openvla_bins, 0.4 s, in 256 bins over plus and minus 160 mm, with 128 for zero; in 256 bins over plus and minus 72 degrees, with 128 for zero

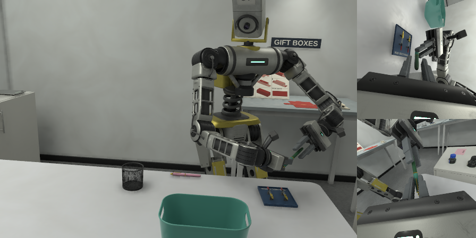R 387 147 1121, 82 15 56, 52 24 -82, 11. L 441 120 1147, -75 57 -33, -58 -81 -8, 26. Base. Camera 528, 3 -97 -25

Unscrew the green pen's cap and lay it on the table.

128 128 128 128 128 128 0 128 128 128 128 128 128 0 128 128 128
